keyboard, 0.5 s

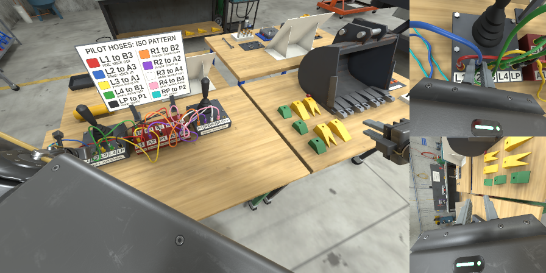R 521 388 327, 4 44 90, 42 81 -41, 27. L -510 606 379, -10 74 66, 99 0 15, 13. Base. Head 25 53. Camera 694, 0 80 60, 100 0 0

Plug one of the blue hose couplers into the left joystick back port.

L> f5 x13
